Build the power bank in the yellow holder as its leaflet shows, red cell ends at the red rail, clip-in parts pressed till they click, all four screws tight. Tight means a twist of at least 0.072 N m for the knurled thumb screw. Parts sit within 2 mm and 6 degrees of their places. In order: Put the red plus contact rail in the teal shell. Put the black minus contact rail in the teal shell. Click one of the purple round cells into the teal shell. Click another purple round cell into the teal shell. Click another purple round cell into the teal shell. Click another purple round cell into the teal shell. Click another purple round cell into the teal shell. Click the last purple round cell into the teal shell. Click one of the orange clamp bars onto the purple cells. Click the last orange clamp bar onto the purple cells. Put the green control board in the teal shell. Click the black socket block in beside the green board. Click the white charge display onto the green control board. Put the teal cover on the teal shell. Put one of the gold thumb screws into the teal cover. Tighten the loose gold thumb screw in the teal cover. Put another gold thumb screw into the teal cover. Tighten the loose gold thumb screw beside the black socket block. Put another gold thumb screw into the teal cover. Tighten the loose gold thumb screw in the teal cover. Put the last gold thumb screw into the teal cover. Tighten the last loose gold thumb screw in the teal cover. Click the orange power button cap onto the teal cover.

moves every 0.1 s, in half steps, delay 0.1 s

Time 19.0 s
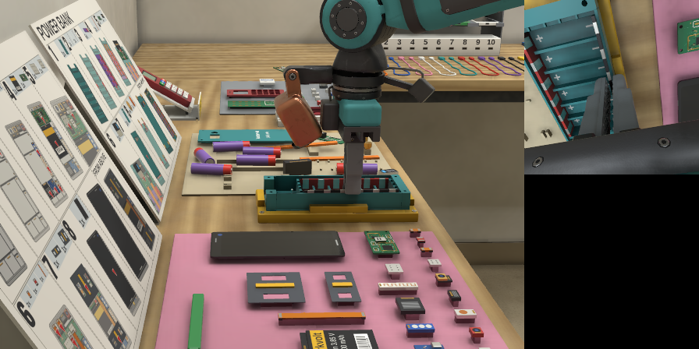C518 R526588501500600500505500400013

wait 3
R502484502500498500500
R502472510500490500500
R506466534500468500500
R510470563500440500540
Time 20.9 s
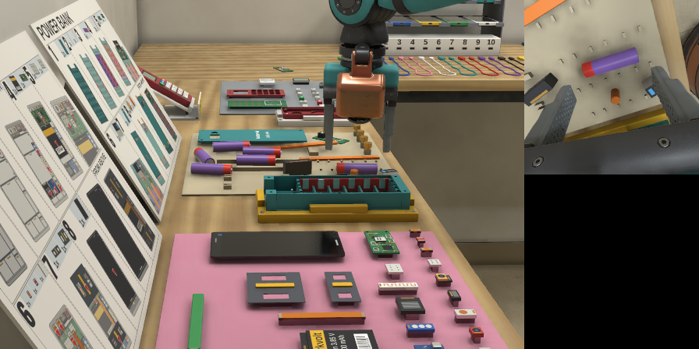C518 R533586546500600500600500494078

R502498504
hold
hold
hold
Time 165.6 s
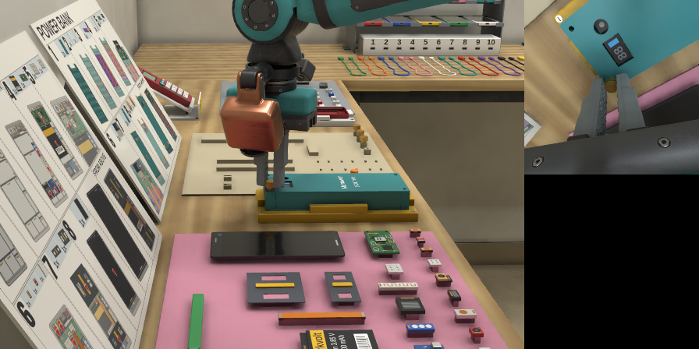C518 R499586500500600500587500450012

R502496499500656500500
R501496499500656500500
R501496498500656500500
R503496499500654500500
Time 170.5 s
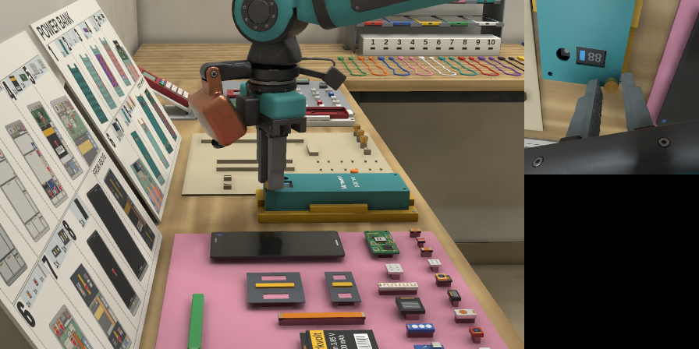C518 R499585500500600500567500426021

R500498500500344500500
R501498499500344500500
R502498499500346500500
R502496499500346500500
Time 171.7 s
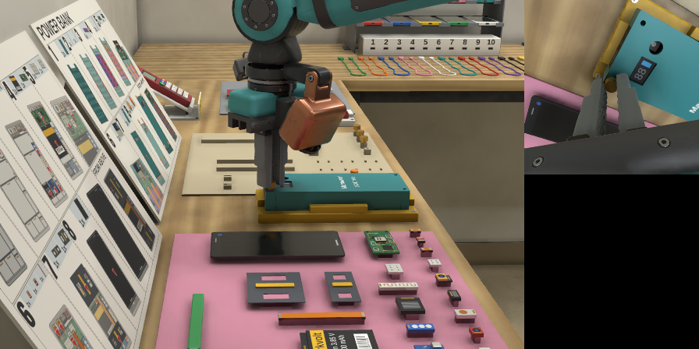C518 R499586500500600500575500566012

R501498499500554500500
R501498498500598500500
R501498498500632500500
R501496498500646500500
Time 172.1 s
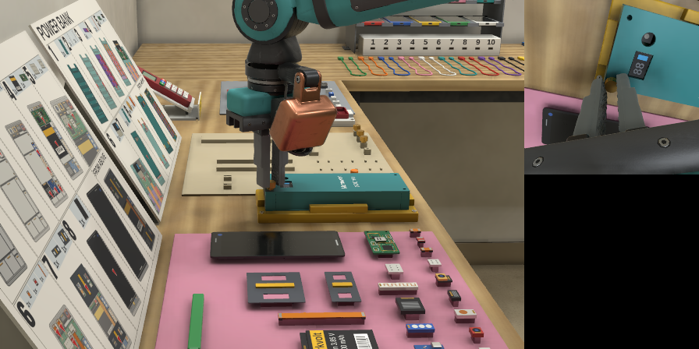C518 R499586500500600500594500533012

R503496499500652500500
R502496498500654500500
R502496498500654500500
R502496499500654500500
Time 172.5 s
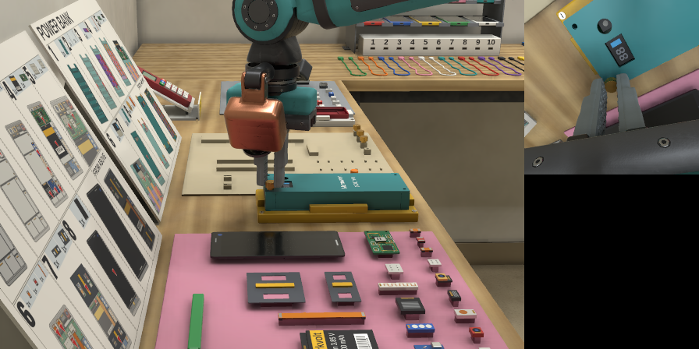C518 R499586500500600500585500447012

R502496499500654500500
R502496499500654500500
R501496498500656500500
R501496498500656500500
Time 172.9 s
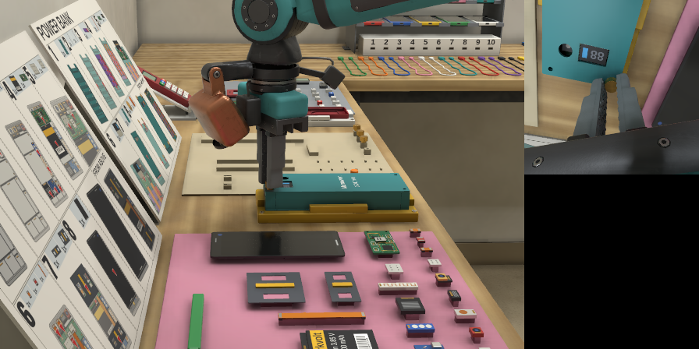C518 R499586500500600500519500402012

R502496499500656500500
R502496498500654500500
R502496498500654500500
R501496497500654500500
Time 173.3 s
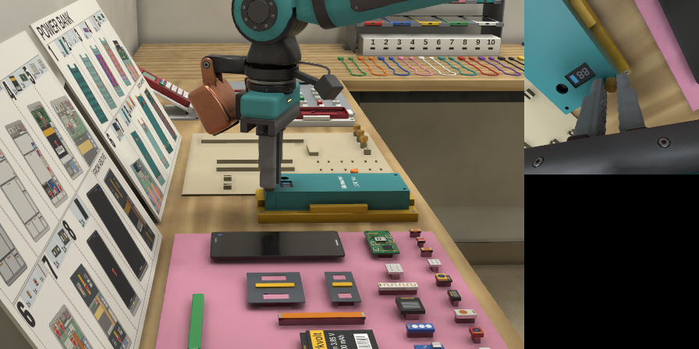C518 R499586500500600500450500413012

R502496499500654500500
R501496499500654500500
R501496498500656500500
R501496498500656500500
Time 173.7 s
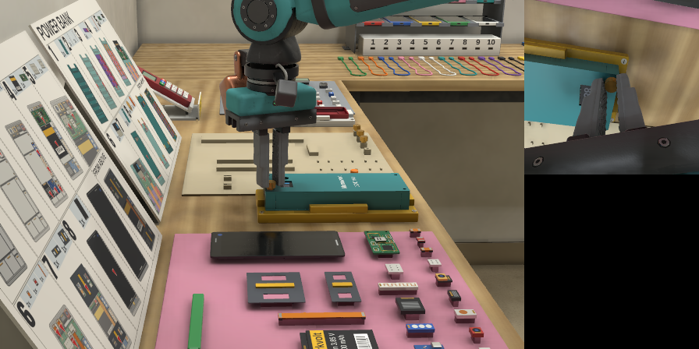C518 R499586500500600500403500477012

R502496499500656500500
R502496498500654500500
R502496498500654500500
R501496497500654500500
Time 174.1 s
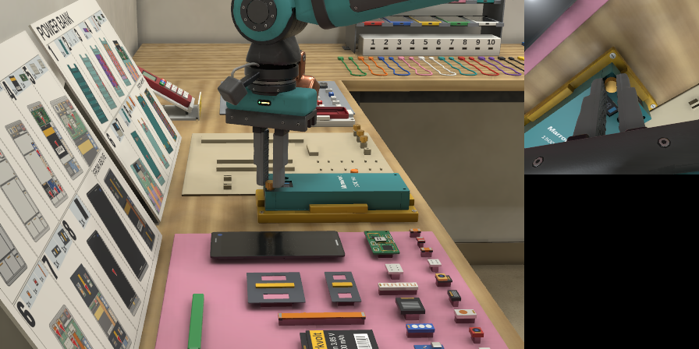C518 R499586500500600500417500555012

R502496499500656500500
R501496499500652500500
R501496498500618500500
R501496498500574500500
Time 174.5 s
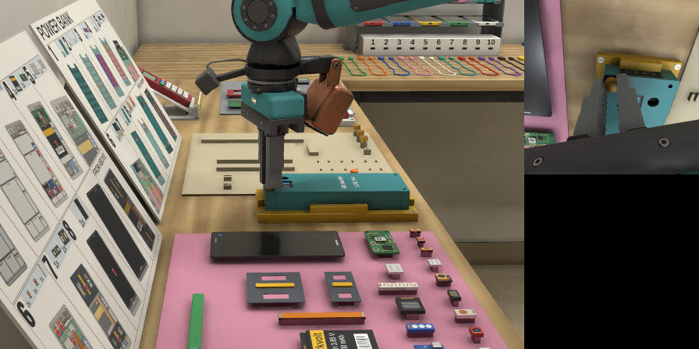C518 R499586500500600500480500598012

hold
hold
hold
hold
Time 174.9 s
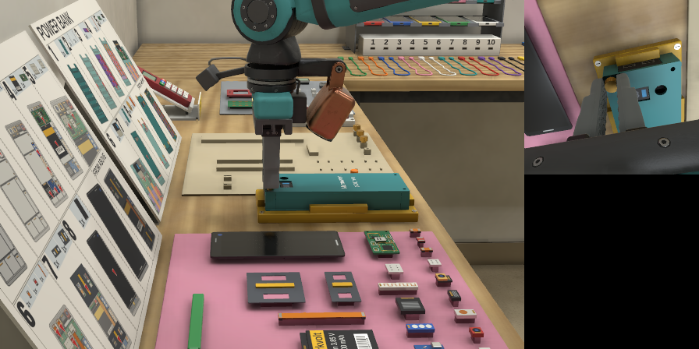C518 R499586500500600500495500600012

R502496498500500500510
R502496498500500500509
hold
hold
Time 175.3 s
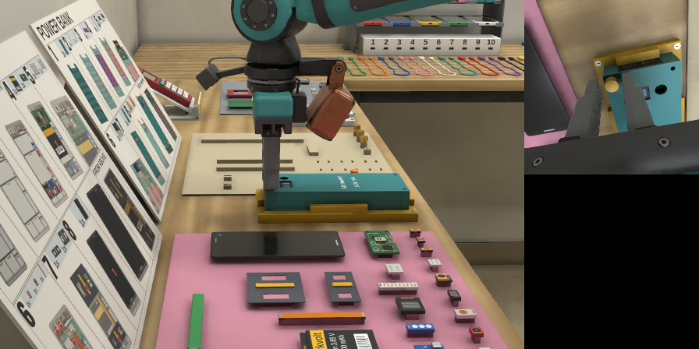C518 R499585500500600500495500600022

R502498498500496500500
R502498498500464500500
R502498498500420502500
R500498498500380502500
R500498500502358502500
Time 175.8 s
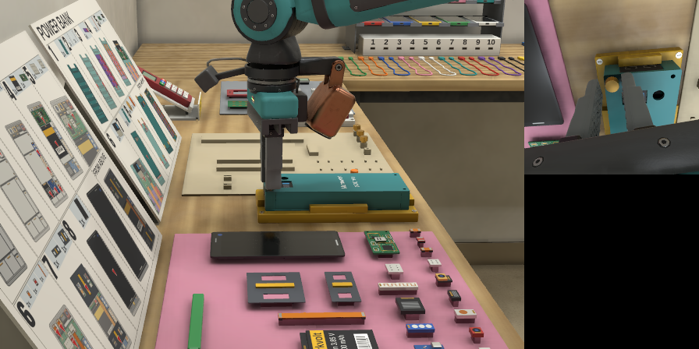C518 R499586500500600499457500590021

R501496498502348501500
R501498498502346501500
R501496499500346500500
R502498499500346500500
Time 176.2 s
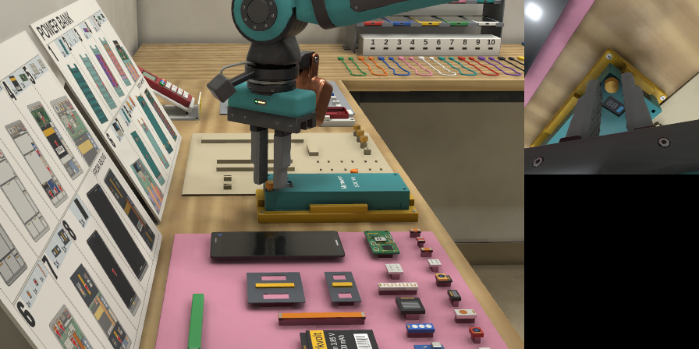C518 R499586500500600500408500540021

R502498499500346500500
R502498500500346502500
R502498498500346502500
R502496498500346502500
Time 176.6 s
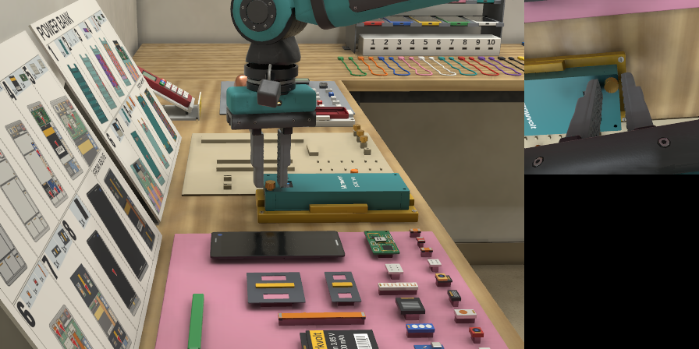C518 R499586500500600500408500461021

R503496499502344501500
R501498498502344501500
R501498499500346500500
R502498499500346500500
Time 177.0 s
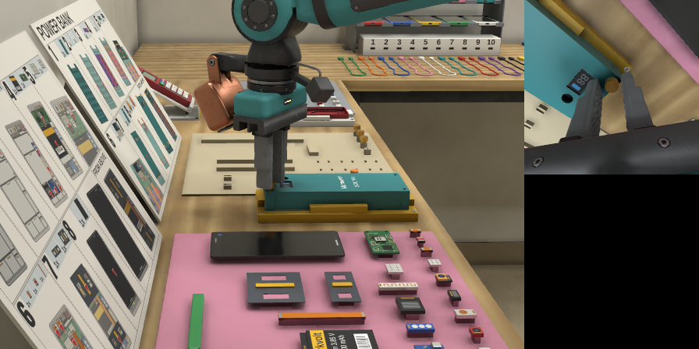C518 R499586500500600500475500403021

R502498499500346500500
R502498498500346500500
R502498498500346500500
R502498499500346500500
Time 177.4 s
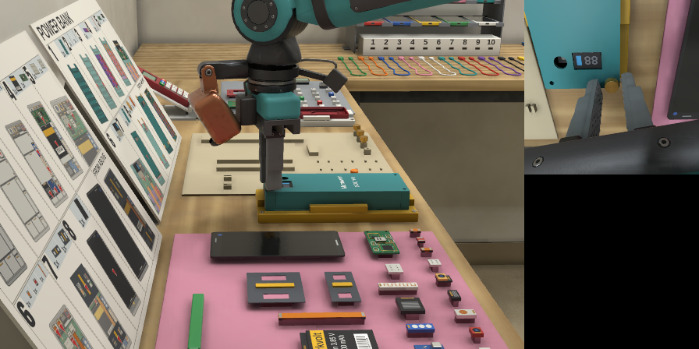C518 R499586500500600500544500410021

R503496499500346500500
R501496498500348500500
R502496499500382500500
R501498497500426500479
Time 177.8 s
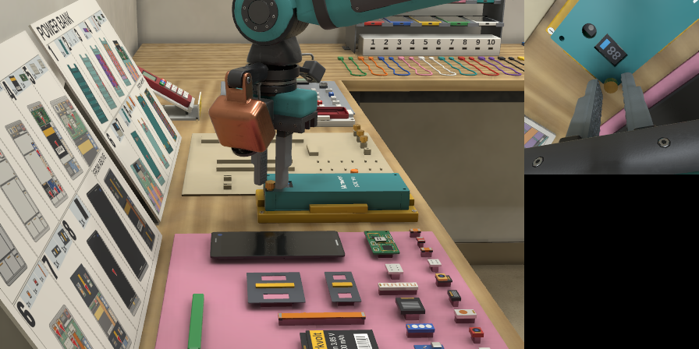C518 R499586500500600500595500468021

hold
hold
hold
R502498500500502500500
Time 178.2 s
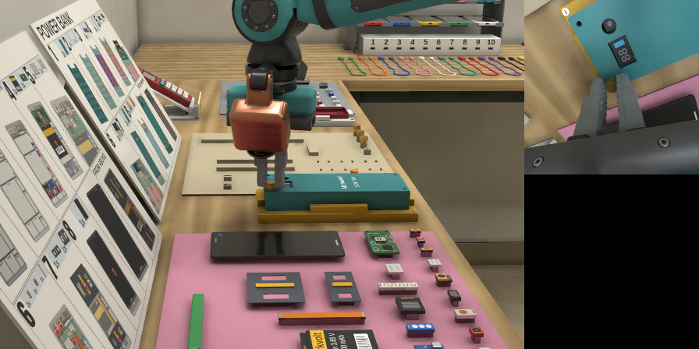C518 R499586500500600500598500482012

R502498500500536500500
R502498500500580500500
R502498500500620500500
R502498499500642500500
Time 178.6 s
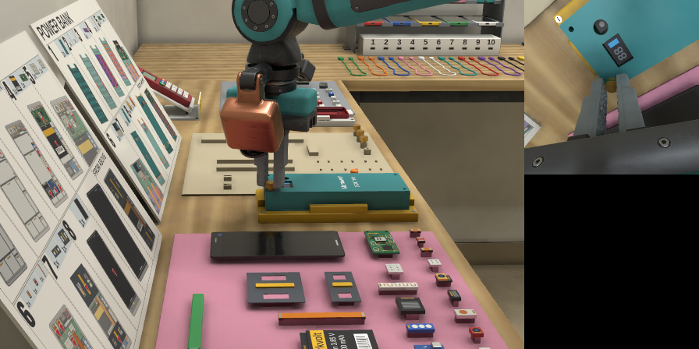C518 R499586500500600500588500453012

R502498499500650500500
R502498499500654500500
R501498498500654500500
R501498498500654500500
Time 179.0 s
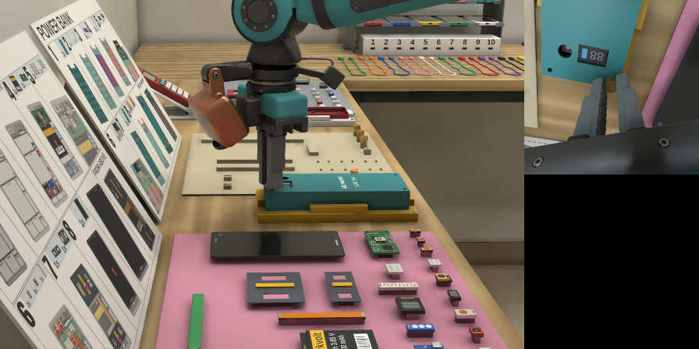C518 R499586500500600500518500402012

R501498498500654500500
R502498498500654500500
R502498498500654500500
R502498499500654500500
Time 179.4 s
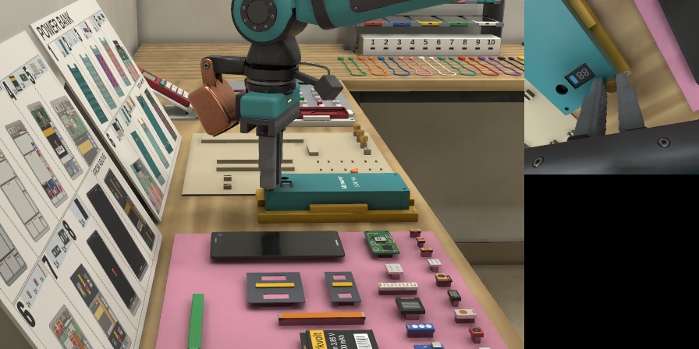C518 R499586500500600500450500413012

R502498499500654500500
R501498499500654500500
R501498498500654500500
R501498498500654500500
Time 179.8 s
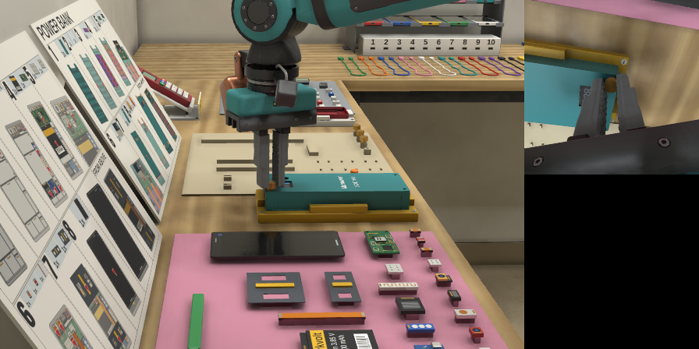C518 R499586500500600500401500487012

R502496499500656500500
R502496498500656500500
R502496498500656500500
R501496497500646500500
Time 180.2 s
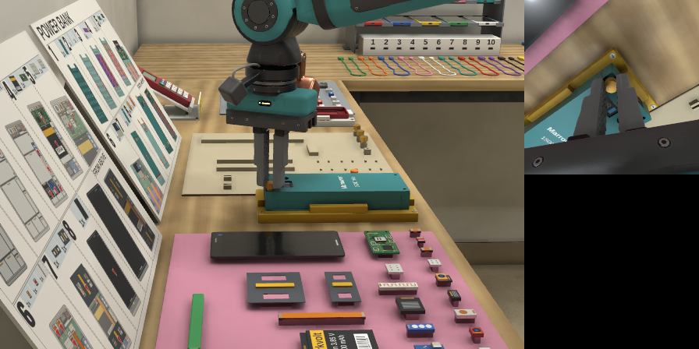C518 R499586500500600500423500563012

R502496499500608500500
R501496499500564500500
hold
R501496498500512500500
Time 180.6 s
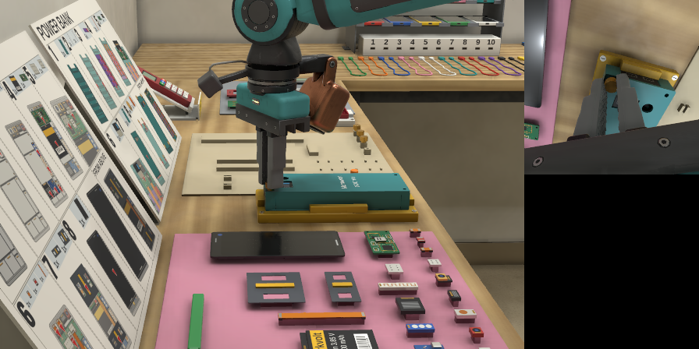C518 R499586500500600500450500587012

hold
hold
hold
R501496498500500500512
hold
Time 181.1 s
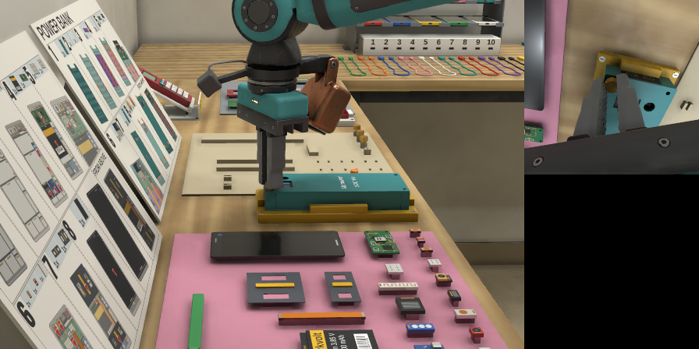C518 R499586500500600500452500588012

hold
hold
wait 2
R503486499
R504472500500498500500
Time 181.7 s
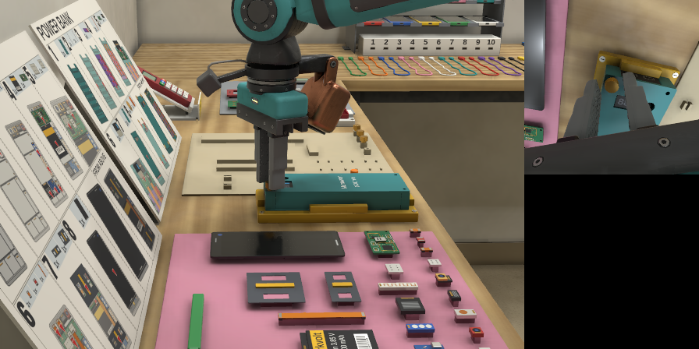C518 R499586500500600500452500588024

R509444509500492500500
R513424521500480500500
R525418546500460500500
R539428572500440500500
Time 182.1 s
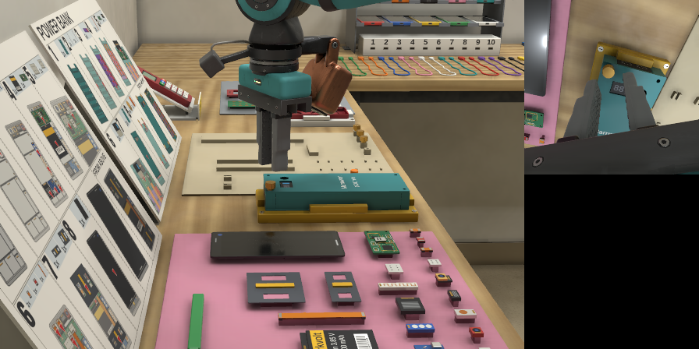C518 R500576503500600500445500583024

R550452598500420500500
R559476615500406500500
R564492624501396501500
R565504627501392502500
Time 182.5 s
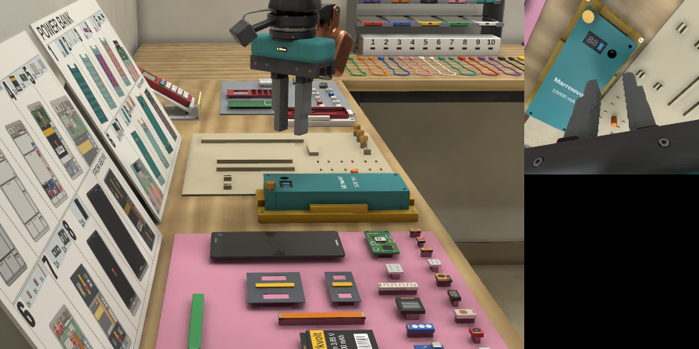C518 R508571519500600499414500551024

R567508630501390502500
R568510630502390499500
R567510630502390500500
R569508630502390500500
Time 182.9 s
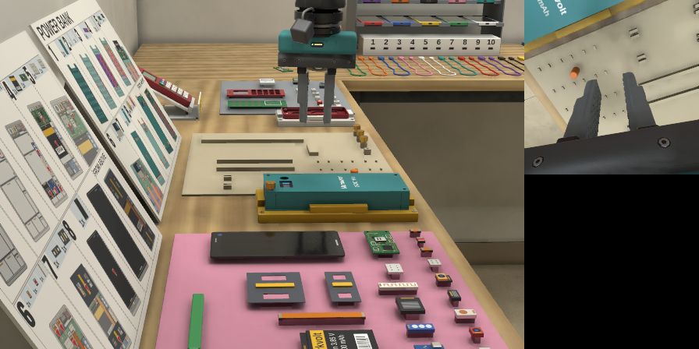C518 R518573539500600499400500495024

R568508629502390500500
R568508631502390500500
R567510629502390501500
R568512628502390501500
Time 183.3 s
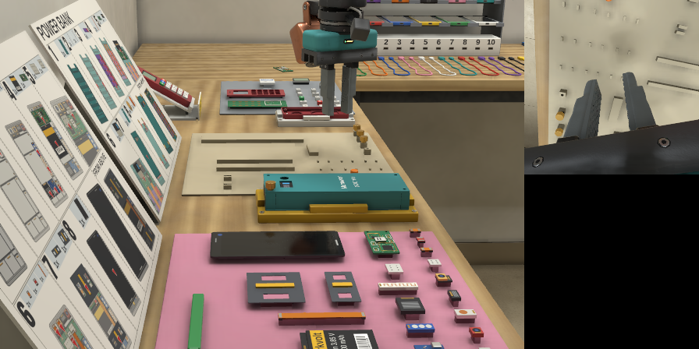C518 R529575562500600500424500435024

R564522623502396501500
R560536614500402500500
R551548595500418500500
R539556574502436499500
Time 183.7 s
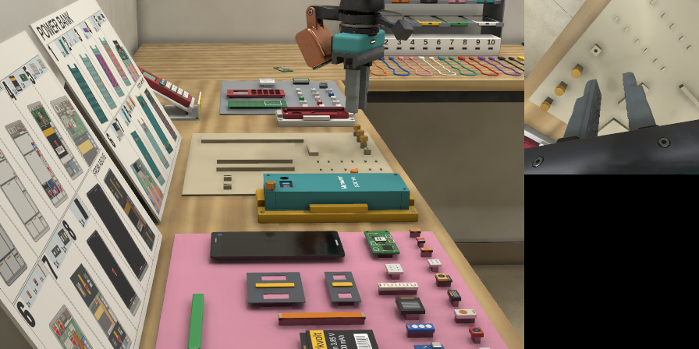C518 R537579578500600499460499408024

R530548552502456499500
R519536531502470499500
R511520518
hold
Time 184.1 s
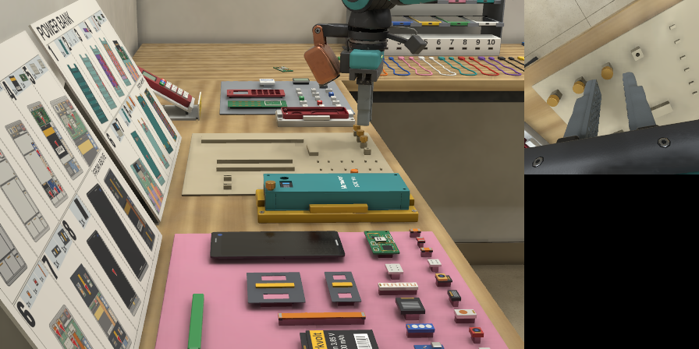C518 R541586585500600500479500402024

hold
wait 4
R502502498
R502510498
R502520498
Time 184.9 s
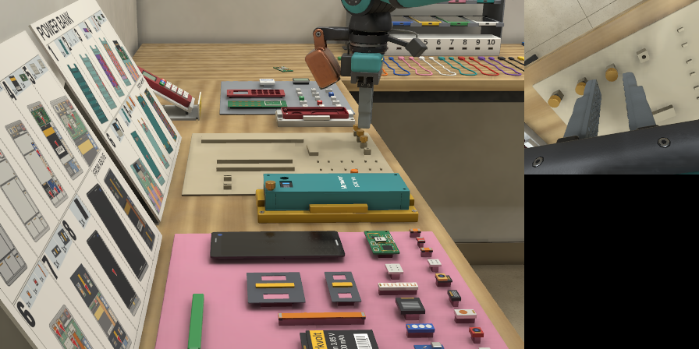C518 R541587585500600500480500402024

R502526498
R502528498
R502526498
R502518498
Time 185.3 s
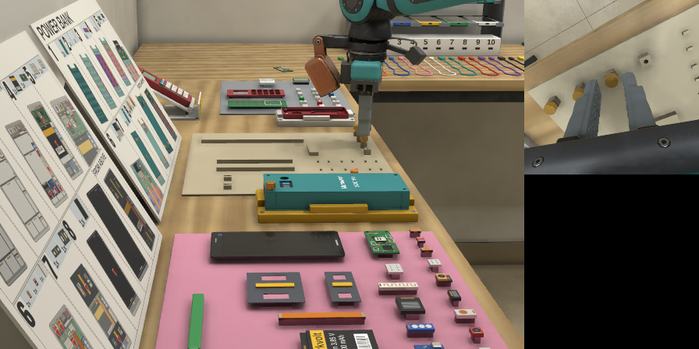C518 R541592585500600500480500402024

hold
hold
hold
R502496498500500502476
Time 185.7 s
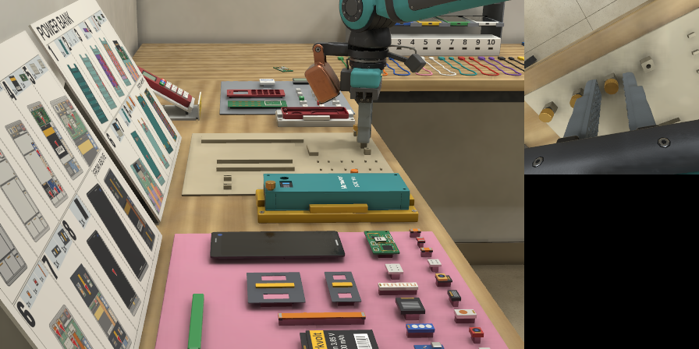C518 R541593585500600500480500402024

hold
hold
hold
hold
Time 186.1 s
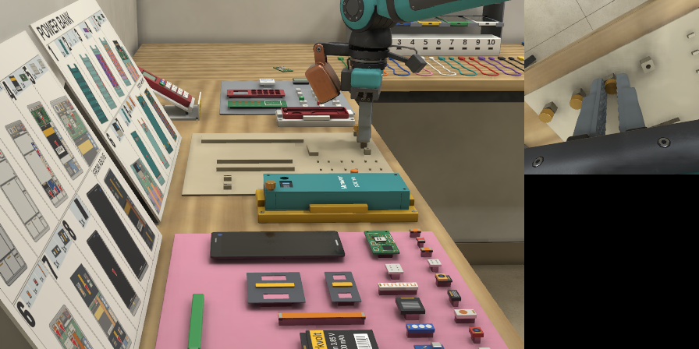C518 R541593585500600500480500402012

hold
R502484498
R502468498
R502440498
R499418496500498500500
R493400487500488500500
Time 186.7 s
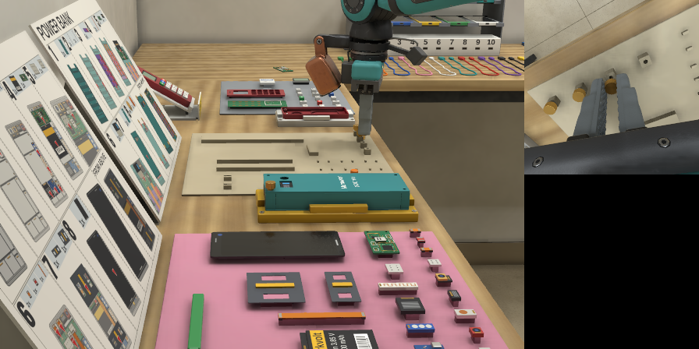C518 R541587585499600500480500402012

R487392474500476500500
R473398452500454500500
R461412431500432500500
R447438409500412500500
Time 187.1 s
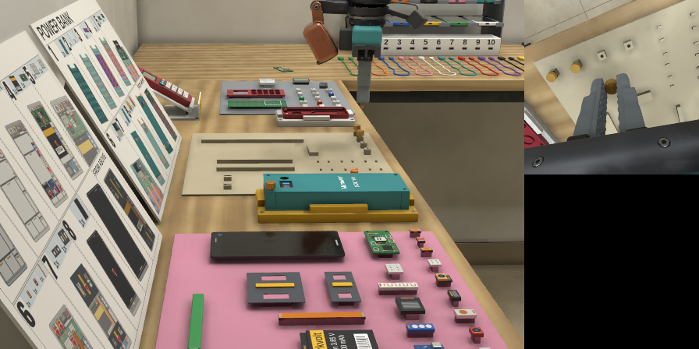C518 R537571578500600500505500400012

R437460394500398500500
R433478386500388500500
R431488383500384500500
R431492382500382500500
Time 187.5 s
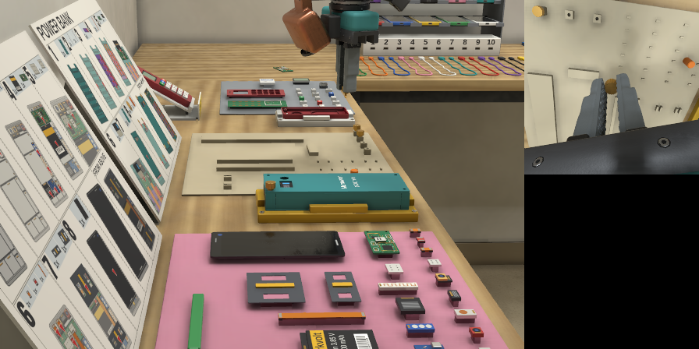C518 R528567564500600500553500415012

R430492381500382500500
R429494380500382500500
R428494380498384501500
R430494381498384501500
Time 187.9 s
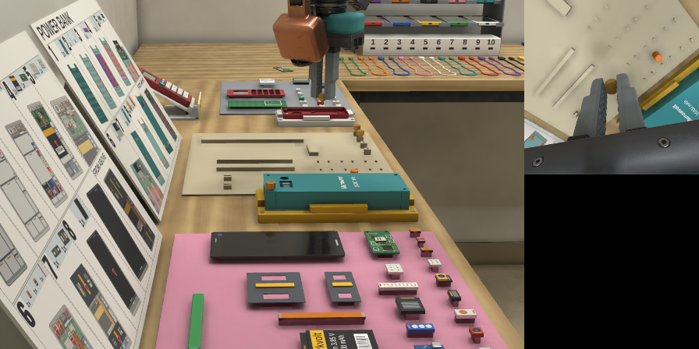C518 R517567546500600501593500462012

R430494382498384501500
R430500383500384500500
R432510387500388500500
R441530398500400500500
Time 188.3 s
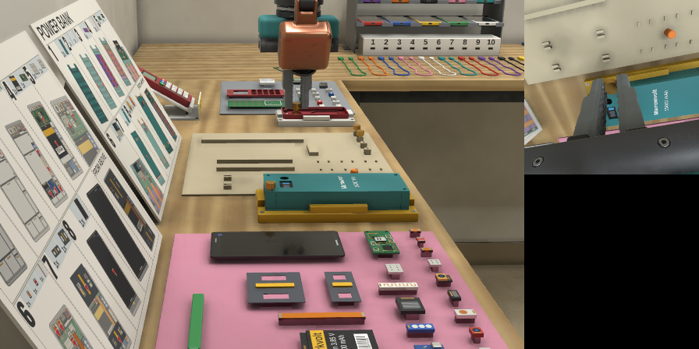C518 R506567528500600500598500522012

R449552415500416500500
R466568438500438500500
R477576457500460500500
R489566476499478502500
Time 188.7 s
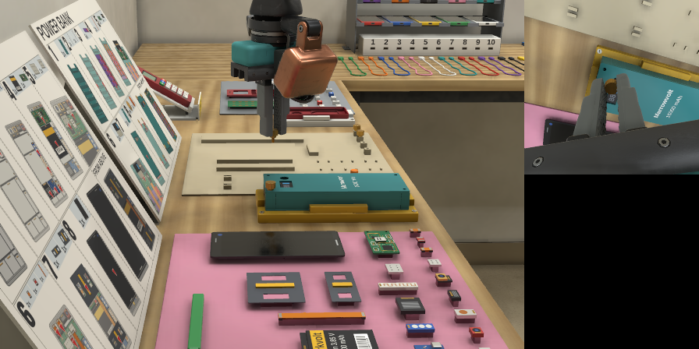C518 R499576517500600500582500557012

R495550487
R499530494
R502514497500498500500
hold
